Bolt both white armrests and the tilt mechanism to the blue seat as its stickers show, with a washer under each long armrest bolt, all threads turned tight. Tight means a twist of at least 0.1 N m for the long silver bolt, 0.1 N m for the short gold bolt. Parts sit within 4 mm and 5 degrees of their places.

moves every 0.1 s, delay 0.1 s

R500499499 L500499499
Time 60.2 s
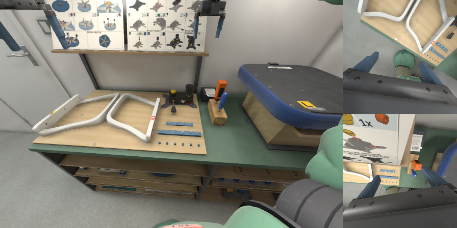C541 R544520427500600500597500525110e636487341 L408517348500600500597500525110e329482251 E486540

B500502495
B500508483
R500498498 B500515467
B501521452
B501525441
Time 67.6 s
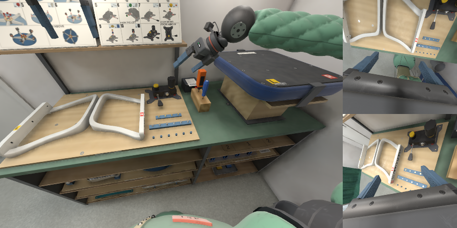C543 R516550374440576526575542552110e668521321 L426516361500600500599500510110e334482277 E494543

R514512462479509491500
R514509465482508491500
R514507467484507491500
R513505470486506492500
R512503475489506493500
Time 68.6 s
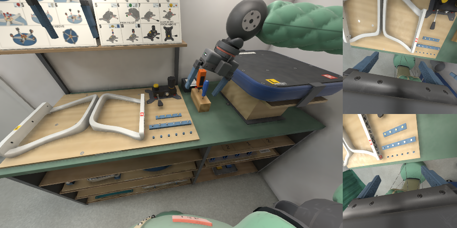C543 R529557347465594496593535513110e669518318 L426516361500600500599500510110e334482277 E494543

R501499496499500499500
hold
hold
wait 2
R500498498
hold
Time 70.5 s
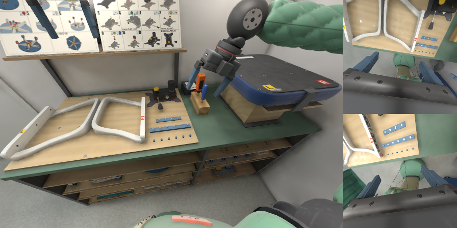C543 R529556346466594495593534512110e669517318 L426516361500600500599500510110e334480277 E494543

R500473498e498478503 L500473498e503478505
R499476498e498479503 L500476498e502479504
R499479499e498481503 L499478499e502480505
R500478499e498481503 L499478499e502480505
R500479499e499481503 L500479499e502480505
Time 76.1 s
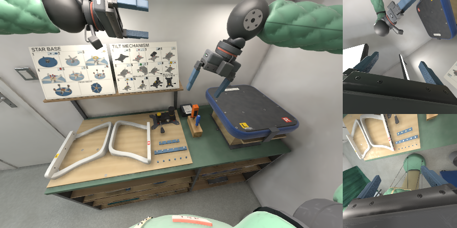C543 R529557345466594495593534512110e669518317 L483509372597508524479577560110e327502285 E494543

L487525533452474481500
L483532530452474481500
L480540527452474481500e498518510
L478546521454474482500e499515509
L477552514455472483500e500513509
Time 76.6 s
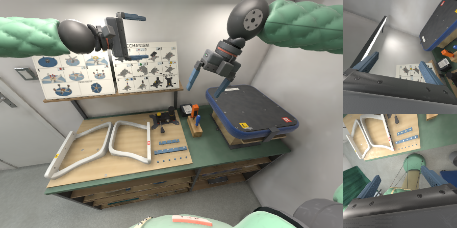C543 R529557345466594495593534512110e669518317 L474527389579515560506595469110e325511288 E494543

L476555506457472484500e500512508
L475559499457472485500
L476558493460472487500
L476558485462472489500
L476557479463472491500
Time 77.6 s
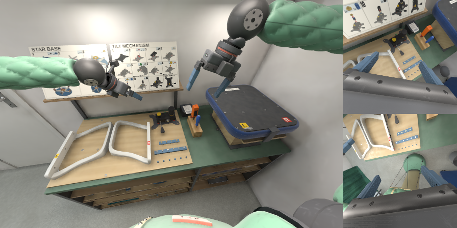C543 R529557345466594495593534512110e669518317 L449586375528583549590495457110e323522291 E494543

L482529462477479502500e502509506
L484524463479481503500e502507506
L486519465481483504500e501508506
L487515467484485505500e502507506
L489511472487487505500e502505506
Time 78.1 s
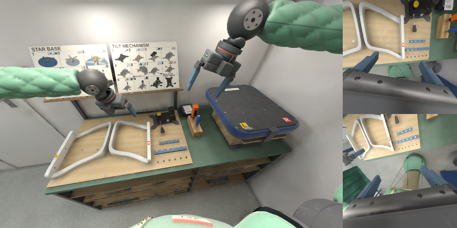C543 R529556345466594495593534512110e669518317 L440600355510598519599490496110e322526291 E494543

L491508475489489504500e502506505
L493506479490491504500
L494504483492493503500
L496502487495495503500
L497501491497497502500
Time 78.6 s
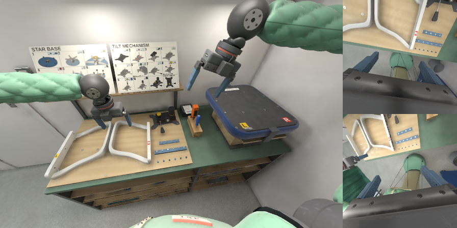C543 R529557345466594495593534512110e669518317 L436604344501600502599498515110e322528291 E494543

hold
hold
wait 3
L500498498
hold
hold
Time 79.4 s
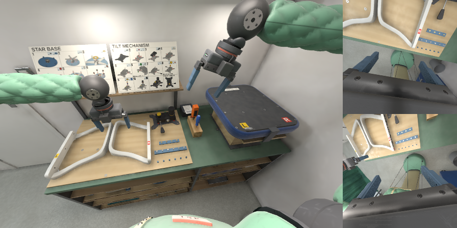C543 R529557345466594495593534512110e669518317 L435605342500600500599500517110e322528291 E494543

hold
L505511507500500501460
L510525517500500501460
L513536525499500501460
L515542528499500501472
L516545530500500501500e525517541
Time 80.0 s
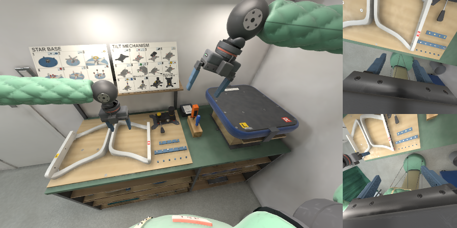C543 R529557346466594495593534512110e669518318 L439617351499600499599502517056e329533305 E494543

L517545530501500501500e528517541
L516543528501500502500e527519538
L516544529e529523537
L515544529500500501500e529524534
L515544530500500501500e531526533
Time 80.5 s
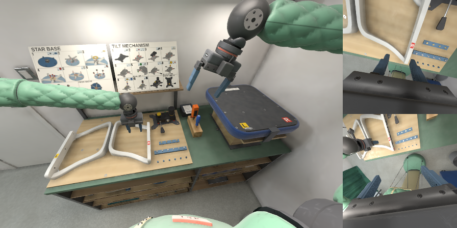C543 R529557345466594495593534512110e669518317 L448642367496600498598504517055e343543324 E494543

Re497503505 L515544530501500501500e531526531
L515543529501500501500e531525529
L513537525501500501500
L510530520
L505515511
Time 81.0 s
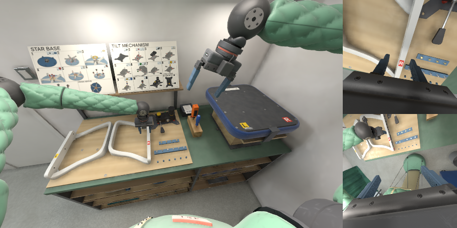C543 R529556345466594495593534512110e669518316 L456665382493600498598507517055e357555337 E494543

L501503502
L499499499500500500500
hold
hold
L499510499
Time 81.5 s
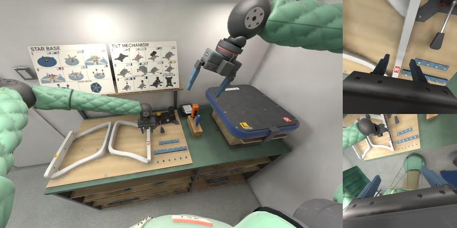C543 R529556345466594495593534513110e669518317 L457667384493600498598507517055e358556338 E494543

L498522499501501500500
L498527499e510517506
L499525499
L499522499
L498518499
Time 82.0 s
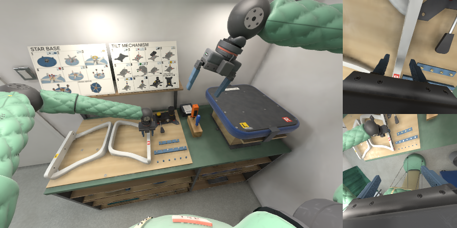C543 R529556345466594495593534512110e669518317 L457680384493600499598507516055e360563339 E494543

L499514498
L500510499
hold
L499501499
hold
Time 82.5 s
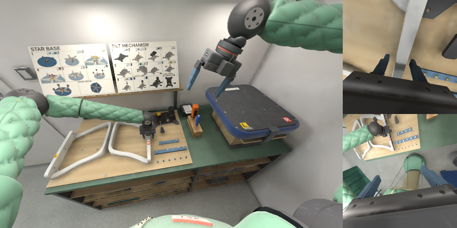C543 R529556345466594495593534512110e669518317 L456686384493600499598507516055e361566339 E494543

hold
L499498499500500500460
L499499499500500500460
L500499499500500500460
L500499499500500500463
hold
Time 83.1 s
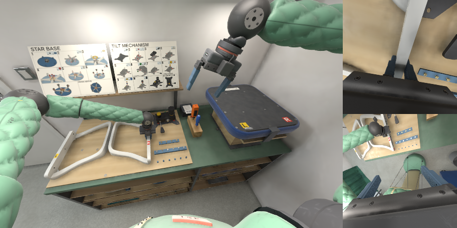C543 R529556345466594495593534512110e669518317 L457686384493600499598507516022e361567339 E494543

hold
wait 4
R499498499500500500460 L499486499e502494502
L501472499500500500500e499485501
L505460497501500498500e495483498
R499499497 L513450494502500494500e490482494
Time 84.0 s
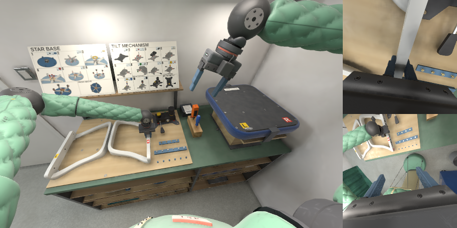C543 R529556345466594495593534512070e669518316 L458677383498600499599502516022e358562337 E494543

L520445492502501488500e486484490
L526443490503501484500e483486487
L530444488503501483500e484491487
L532444488503500483500e488496489
L533444488504500482500e490498490
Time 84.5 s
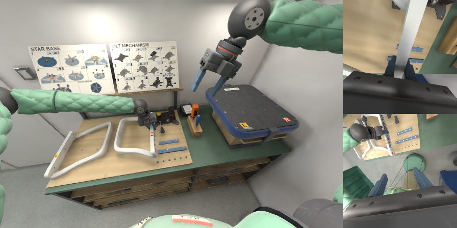C543 R529557345466594495593534512070e669518317 L473648379531595503594469515022e346557328 E494543

R498499501 L534444487504501481500e490500490
R495498512 L535443486504501480500e491502491
R492498526 L535442487504500480500e494501494
R489500538e482499523 L534445487503500480500e498504497
R486500545e480497526 L534443487504501481500e501505499
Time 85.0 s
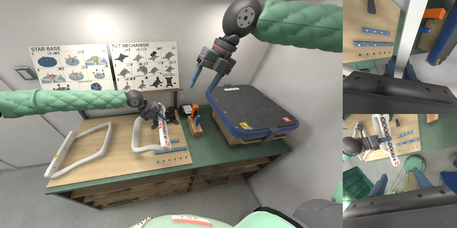C543 R527556356466594495593534512070e665517322 L493618372567574509573433512022e340558322 E494543

R485501546e478498527 L535441486504501481500e503505501
R486503539e479500525 L534442485503500481500e505505505
R488507525501501500500 L533443485504500482500e507504507
R490512512 L533443485504500483500e509503510
R491516503 L530449486503501486500e513501513
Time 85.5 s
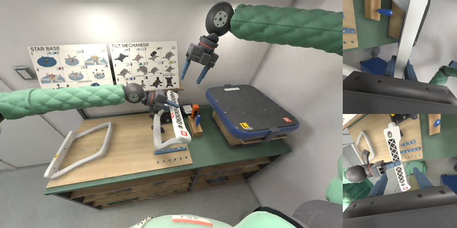C543 R520560373466594495593534512070e657517331 L511588365589544512543410507022e342560322 E494543

R492516499 L524459489502500490500
R495510498 L513476493502500495500
R498504498
hold
hold
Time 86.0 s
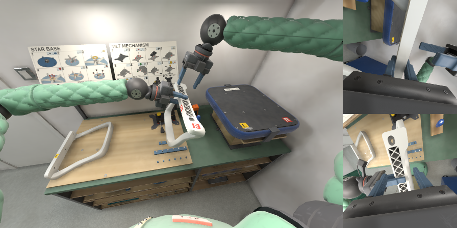C543 R518566373466594496593534512070e655519333 L518578363593535512534406505022e344559325 E494543

hold
hold
R499498498 L501498497
hold
hold
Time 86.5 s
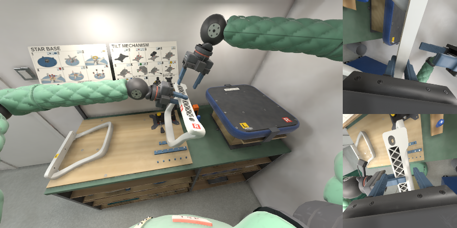C543 R518565373466594496593534512070e656518333 L518578362593535512534406505022e345559326 E494543

hold
R493511497
R488523496499500500500
R488525497
R491521498
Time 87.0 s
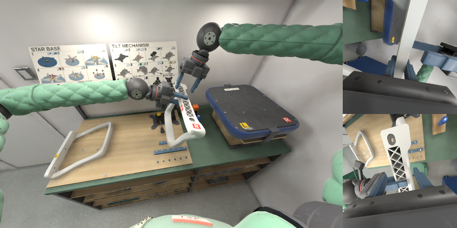C543 R515573373466594495593534512070e653521337 L518578362593535512534406505022e345559326 E494543

R493515497e492505509
R495510497
hold
R499500498
hold
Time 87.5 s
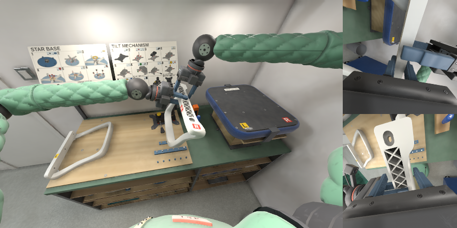C543 R513579372466594495593534512070e652522338 L518578362593535512534406505022e345559326 E494543

hold
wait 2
R499498499500500500460
R499498498500500500460
R499498498500500500460
R499499498500500500460
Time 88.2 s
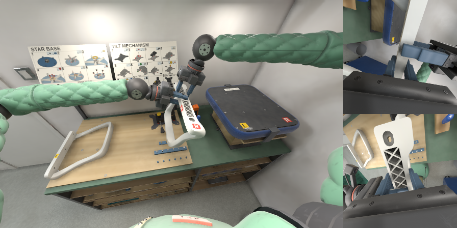C543 R513579372466594495593534512046e652523338 L518578362593535512534406505022e345559325 E494543

R499499498500500500490 L500498498501500500500
R499499499500500500490
R499498499500500500490 L500497498
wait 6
L500499498501500500533
hold
hold
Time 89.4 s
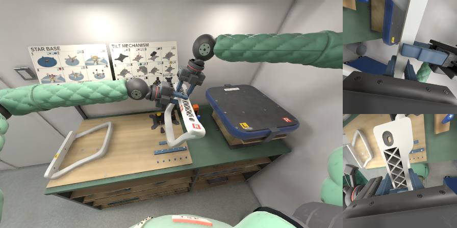C543 R513579372466594495593534512046e652523338 L518578362593534512534406505036e345559326 E494543

hold
L500499497
hold
hold
hold
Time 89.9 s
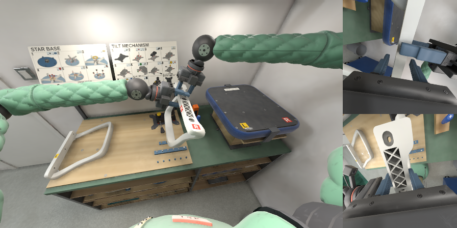C543 R513579372466594495593534512046e652523338 L518578362593534512534406504055e345559325 E494543

R499497498 L498498498
L488495497
L477490495
L471488494
L470488494500500500500
L470493497499500502500
